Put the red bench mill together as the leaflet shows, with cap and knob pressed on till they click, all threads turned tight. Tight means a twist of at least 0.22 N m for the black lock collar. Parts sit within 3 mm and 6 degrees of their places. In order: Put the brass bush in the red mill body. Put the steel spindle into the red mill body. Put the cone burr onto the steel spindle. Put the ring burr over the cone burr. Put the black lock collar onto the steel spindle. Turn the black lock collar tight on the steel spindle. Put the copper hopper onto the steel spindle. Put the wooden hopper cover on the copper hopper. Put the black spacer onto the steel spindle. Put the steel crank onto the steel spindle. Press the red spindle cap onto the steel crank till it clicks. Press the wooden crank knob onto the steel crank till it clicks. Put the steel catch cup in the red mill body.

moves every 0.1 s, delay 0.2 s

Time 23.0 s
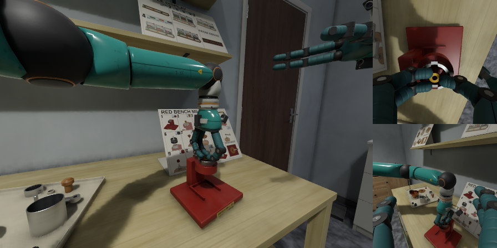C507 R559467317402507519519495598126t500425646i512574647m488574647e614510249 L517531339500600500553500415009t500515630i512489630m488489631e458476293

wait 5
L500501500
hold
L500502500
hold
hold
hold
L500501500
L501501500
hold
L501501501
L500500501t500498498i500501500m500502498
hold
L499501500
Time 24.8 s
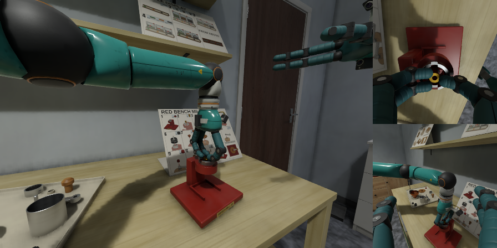C507 R559467317402507519519495598126t500425646i512574647m488574647e614510249 L517531340500600500553500415009t500514630i512489630m488489630e458475293

hold
L499501499
L499501499499500500500
L500501499
L501501499
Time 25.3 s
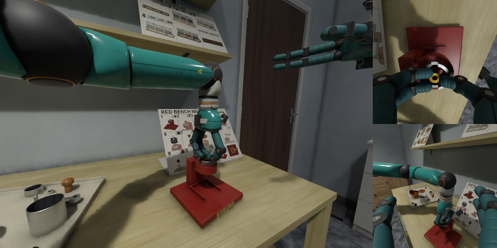C507 R559467317402507519519494598126t500425646i512574647m488574647e614510249 L517531339500600500553500415009t500515629i512489630m488489630e458476293

hold
L502501500
L501500501
hold
L500501501
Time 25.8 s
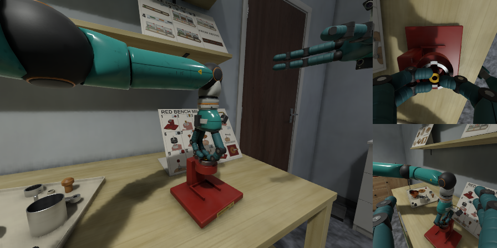C507 R559467317402507519519495598126t500425646i512574647m488574647e614510249 L517531339500600500553500415009t500515629i512489630m488489630e458476293

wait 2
L500500500t500498499m500501500
Lt500499500i500501500
Lt500501500i500499500m500499500
Lt500503500i500497500m500497500
Lt500504500i500496500m500496500
Lt500506500i500493500m500495500
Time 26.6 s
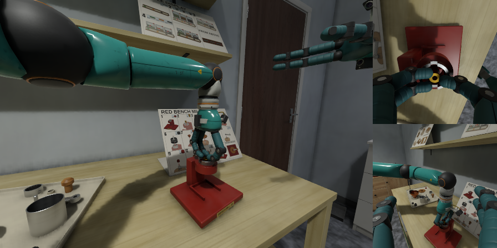C508 R557474316402507519518495598126t500425646i512574647m488574647e613516248 L515538338500600500554500416009t500515629i512489630m488489630e457482292

Lt500506501i500492501m500495501
Li500493501
Li500494501m500497501
Lt500502501
L499500500
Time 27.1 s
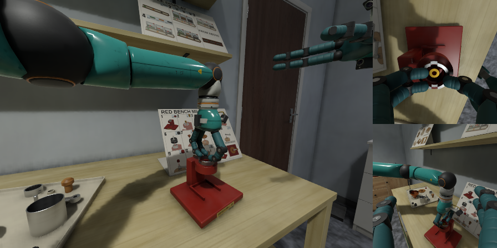C507 R559467317402507519519494598126t500425646i512574647m488574647e614510249 L517531339500600500553500415022t500521629i512481630m488483630e458475293

L497493499
L493486497
L488483493t500498500i500502500
L483485489i500503500
L483489489
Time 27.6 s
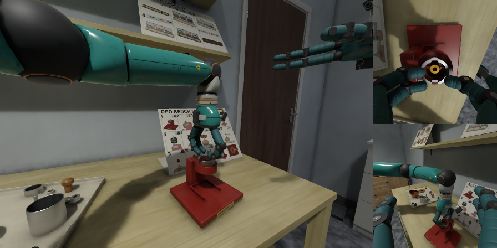C508 R557474316402507519518495598126t500425646i512574647m488574647e613516248 L513533337500600500554500416026t500523630i512478631m488481631e452480293

L487494492
L494497496
hold
hold
hold
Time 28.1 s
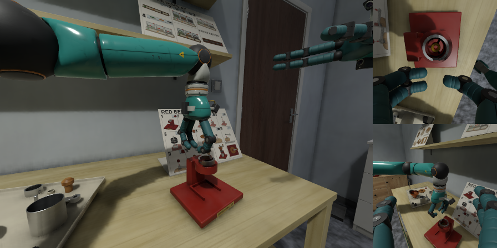C507 R559467317402507519519495598126t500425646i512574647m488574647e614510249 L508522334500600500553500415023t500521630i512481631m488481631e445473295

hold
Lt500507507i500493507m500492507
Lt500523516i500475516m500475516
Lt500539516i500461516m500461516
Lt500542509i500457509m500457509
Lt500530502
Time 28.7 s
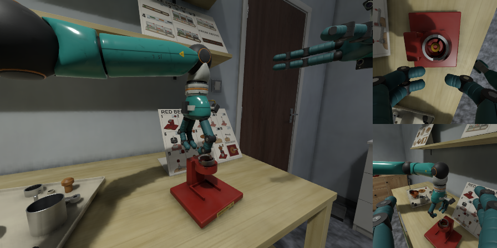C507 R559467317402507519519495598126t500425646i512574647m488574647e614510249 L508522334500600500553500415050t500534641i512467642m488467642e445473295

Lt500519498i500484499m500484499
Li500491498m500491498
Li500495499m500495499
hold
L498499500500499500500t500495500i500505500m500505500
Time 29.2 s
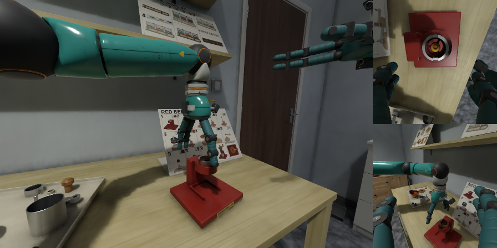C507 R559467317402507519519495598126t500425646i512574647m488574647e614510249 L508522334500600500553500415126t500574646i512428647m488428647e445473295

L491495497501494500500t500488500i500512500m500512500
L481491494501487499500t500488500i500512500m500512500
L469494490501480498500t500490499i500511499m500510499
L460498487502474498500t500493500i500511500m500511500
L456500486503471498500t500495500i500511500m500511500
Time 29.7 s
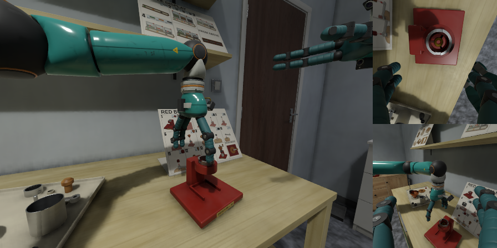C508 R557474316402507519518495598126t500425646i512574647m488574647e613516248 L501526331501600501565500424108t500563646i512438647m488438647e433479293

L455501486503469497500t500495500i500512500m500512500
L455502485504469497500t500494500i500512500m500511500
L455501485505470498500t500492500i500512500m500512500
L456500485505470499500t500492500i500512500m500512500
L456501485506470500500t500491500i500512500m500512500
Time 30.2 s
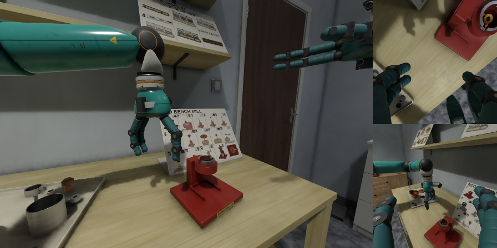C508 R557474316402507519518495598126t500425646i512574647m488574647e613516248 L479527324504600509594500465085t500555646i512453647m488453647e410481288

L456501486507470501500t500491500i500512500m500512500
L456501486508470501500t500491500i500512500m500512500
L458501486509471502500t500491500i500505500m500506500
L459501486509471504500t500488500i500505500m500506500
L459501486510471506500t500488500i500503500m500504500
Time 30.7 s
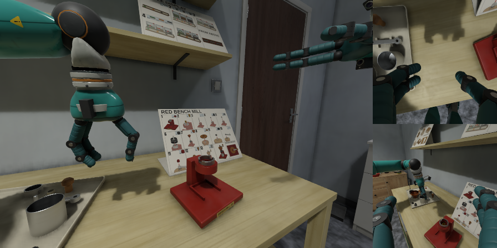C507 R559467317402507519519495598126t500425646i512574647m488574647e614510249 L453520317494597524596500526052t500541646i512472647m488472647e387472274

L460501487510471507500t500488500i500503500
L460501487510472508500t500493498i500507498m500507498
L460501487509472510500t500496500i500501500m500501500e493489492
L462501488509473512500t500498500e498481497
L462501489508473513500e502480500
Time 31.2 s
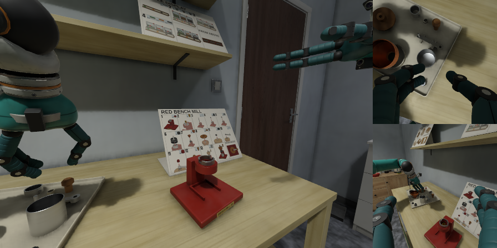C507 R559467317402507519519495598126t500425646i512574647m488574647e614510249 L432521310470590532573500569033t500526646i512477646m488477647e379470267

L463501489507473515500e505483504
L463502489506474516500e508486507
L464502490505475517500e511487510
L464502490503475518500e514483512
L464501490501475518500e519480514
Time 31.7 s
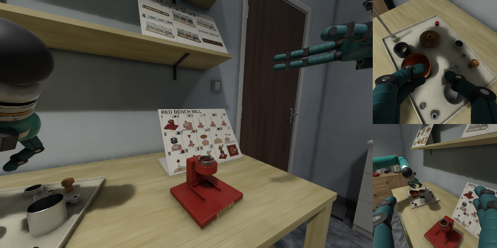C507 R559467317402507519519495598126t500425646i512574647m488574647e614510249 L408522303432571517525500597031t500524646i512477647m488477647e382459268

L464501491500475518500e519482514
L463502491498475519500e520490515
L463502491497475519500e519496515
L464502491495476519500e519501516
L465503491493477517500e519507516
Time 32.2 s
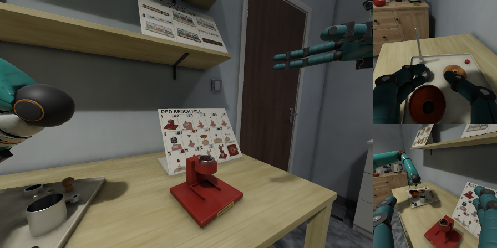C508 R557473316402507519518494598126t500425646i512574647m488574647e613516248 L386528295413543478476500597031t500524646i512477647m488477647e390458274

L466503491492478516500e517512514
L468504491492481514500e514517512
L471509489492485510500e508521509
L475510489494489507500e501520504
L482511490497495504500
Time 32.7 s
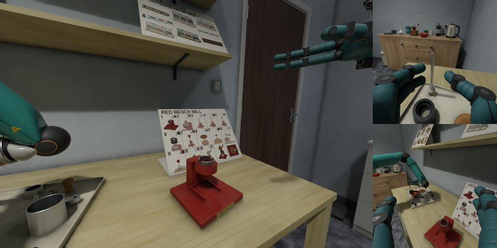C507 R559467317402507519519495598126t500425646i512574647m488574647e614510249 L371523291420514442441500581031t500524646i512477647m488477647e399457282

L488511491
L494506495500500500500
hold
hold
hold
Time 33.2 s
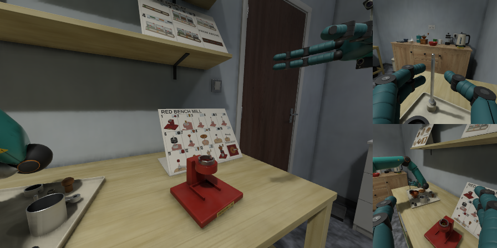C508 R557473316402507519518494598126t500425646i512574647m488574647e613516249 L361534284426505433433500574031t500524646i512477647m488477647e397471281

L496504495
L491508489501500500500
L488508486
L488506488
L490505490
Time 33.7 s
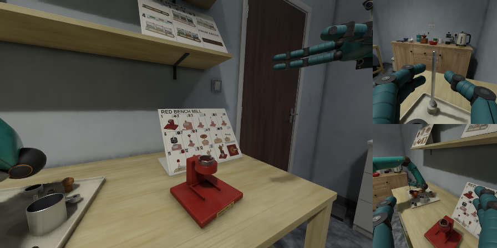C508 R557474316402507519518495598126t500425646i512574647m488574647e613516248 L358537280426506433433499574031t500524646i512477647m488477647e395471280

L492503492
L496502496
hold
L500500500
hold
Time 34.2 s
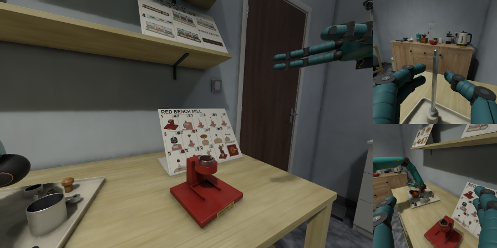C508 R557474316402507519518495598126t500425646i512574647m488574647e613516249 L354539277426506433433499574031t500524646i512477647m488477647e393472278

Lt500495500i500504500m500504500
L499500500i500505500m500505500
Lt500495500i500505500m500505500
L499500500t500495500i500505500m500505500
Lt500495500i500505500m500505500
Lt500495500i500505500m500505500
Lt500495500i500505500m500505500
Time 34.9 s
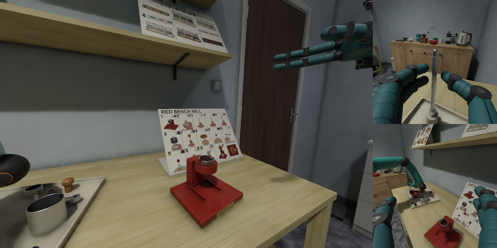C508 R557474316402507519518495598126t500425646i512574647m488574647e613516249 L354538277426506433433499574017t500517646i512483647m488484647e392472278

Lt500495500i500505500m500505500
Lt500495500i500505500m500506500
Lt500495500i500506500m500506500
Lt500499499i500501499m500501499
Lt500494497i500504498m500504498
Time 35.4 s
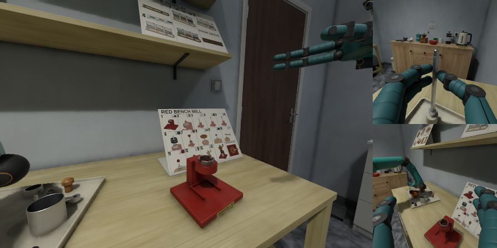C508 R557474316402507519518495598126t500425646i512574647m488574647e613516249 L354538277426506433433499574005t500512646i512489647m488489648e392472278

Lt500489495i500507496m500508496
Lt500486494i500510496m500511496
Lm500511495
Li500510496
hold
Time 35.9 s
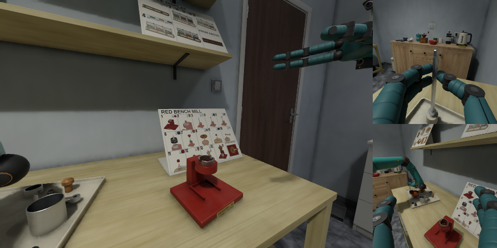C508 R557474316402507519518495598126t500425646i512574647m488574647e613516249 L354538277426506433433499574003t500510645i512490647m488490647e392472278

hold
L500496500
L500491500
L500487500
L500485499
L500483500
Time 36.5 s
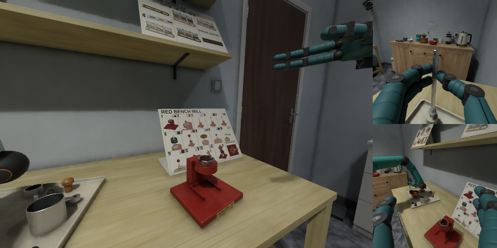C508 R557474316402507519518495598126t500425646i512574647m488574647e613516248 L354536277426506433433499574003t500510645i512490646m488490647e392470278

L501482500500500499500
L505483500503500496500
L510482501507501494500
L516479511509505492500
L521477522508508491500
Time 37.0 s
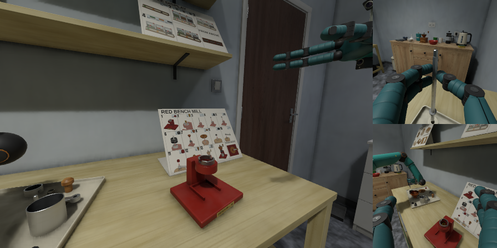C508 R557474316402507519518495598126t500425646i512574647m488574647e613516248 L356526277426513434434499575003t500510645i512490646m488490647e388459272

L524476532507511492500
L527476537506513493500e513478502
L530478538505514493500e517480505
L534479537504515494500
L537482533503515494500
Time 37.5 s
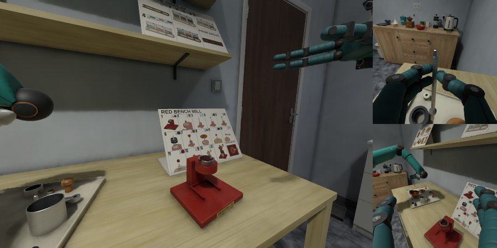C508 R557474316402507519518495598126t500425646i512574647m488574647e613516249 L368515292418532452449497586003t500510645i512490646m488490647e390448270

L539484531502515494500
L541484531502515494500
L542486529502515495500
L544488527501516496500
L545491526501516497500
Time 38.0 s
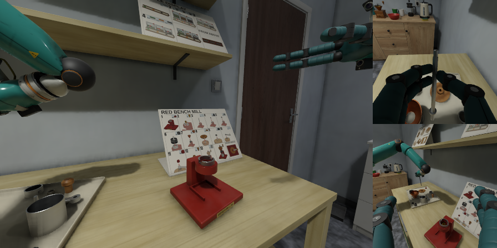C507 R559467317402507519519495598126t500425646i512574647m488574647e614510249 L393498314412544482478497598003t500510645i512490646m488490647e404433276

L547494524500515498500e530493511
L549497521500515499500e533494511
L550498519500515500500
L550499519500516501500
L550502517500515502500
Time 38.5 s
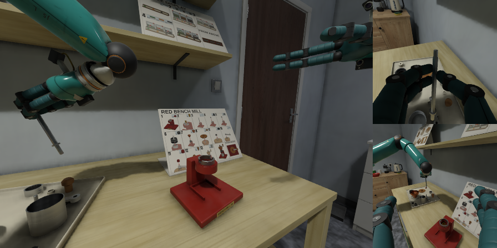C508 R557473316402507519518494598126t500425646i512574647m488574647e613516249 L418501326412546508507497600003t500510645i512490646m488490647e420436281

L551503515500515503500
L551503514501515504500e546497503
L552503512501514505500e550497500
L552503510502514505500
L553507508502514506500
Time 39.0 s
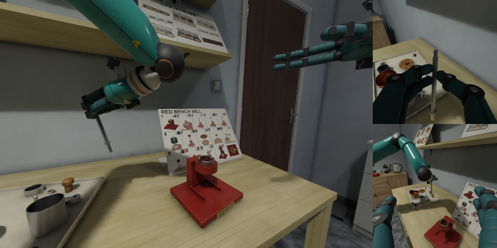C508 R558473316402507519518494598126t500425646i512574647m488574647e613516248 L446502335414540533535498594003t500510645i512490646m488490647e443437285

L552507507503514507500
L553505507504514507500
L553502505504513506500
L552500503504512506500
L550498500504512506500
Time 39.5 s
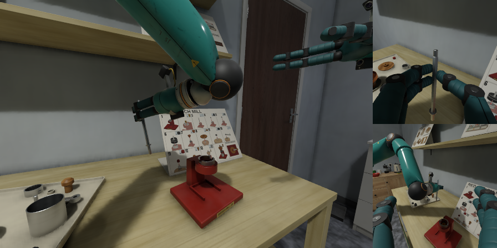C507 R559467317402507519519495598126t500425646i512574647m488574647e614510249 L477498341422527556558499581003t500510645i512490646m488490647e468438285

L547496497504511506500
L543493496504509505500
L540493496505508504500
L535494496504508504500
L531496496503507504500
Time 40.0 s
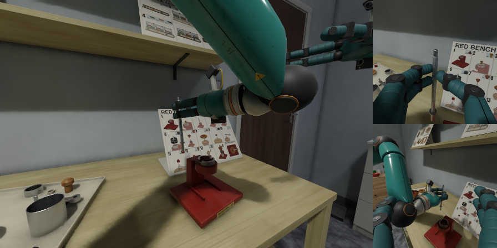C507 R559467317402507519519495598126t500425646i512574647m488574647e614510249 L500496340431516570571500570003t500510645i512490646m488490647e483443279

L527498496503506503500
L523500497503505502500
L516504498502504502500
L510508499
L504506500501501500500
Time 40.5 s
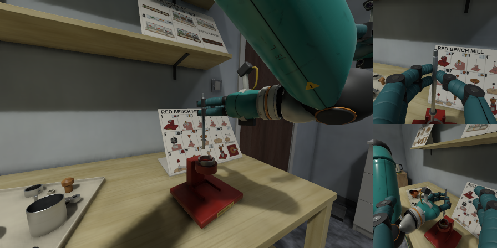C507 R559467317402507519519495598126t500425646i512574647m488574647e614510249 L517495338439507579579500562003t500510645i512490646m488490647e494449273

L501502500
hold
hold
L500508499500502501500
L501516498500504502500
L501516498
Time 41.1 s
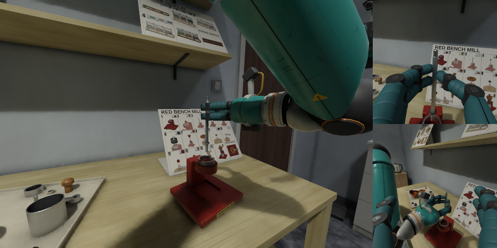C507 R559467317402507519519495598126t500425646i512574647m488574647e614510249 L518496338439506579580500561003t500510645i512490646m488490647e495451273

L500512499
L500507500
hold
hold
hold
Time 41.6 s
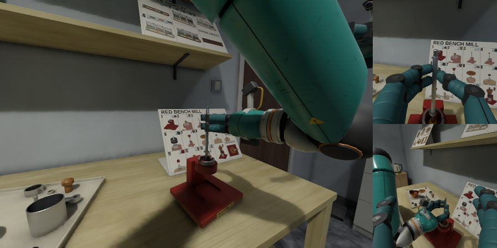C507 R559467317402507519519495598126t500425646i512574647m488574647e614510249 L518503338442505581581501558003t500510645i512490646m488490647e496455273

L500501500
L500502500
L500502500
L500502500
L500502500
L500503500
